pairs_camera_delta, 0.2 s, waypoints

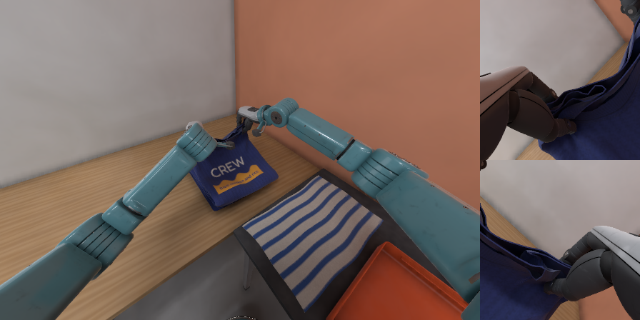R 3 -127 650, -27 45 85, -57 -79 24, 2, tips 15 33 126, 21 50 126, 7 51 126. L -148 -58 577, -16 40 90, 33 88 -33, 3, tips 16 -33 125, 21 -50 126, 6 -51 126. Base. Head -8 42. Camera 1334, 0 -74 -67

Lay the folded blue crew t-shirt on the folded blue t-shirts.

R: position x=-2 y=+2 z=+7 rotation rx=-0.7 ry=+0.4 rz=-0.4 grip=-2 thumb thumb_x=+5 thumb_y=+42 thumb_z=-21 index index_x=-3 index_y=-24 index_z=-13 middle middle_x=-2 middle_y=-13 middle_z=-8 | L: position x=-2 y=+0 z=+6 rotation rx=-0.9 ry=+0.3 rz=-0.2 grip=-3 thumb thumb_x=+5 thumb_y=-41 thumb_z=-20 index index_x=-4 index_y=+26 index_z=-14 middle middle_x=-2 middle_y=+14 middle_z=-8 | base forward=+0 left=+0 turn_left=+0.0
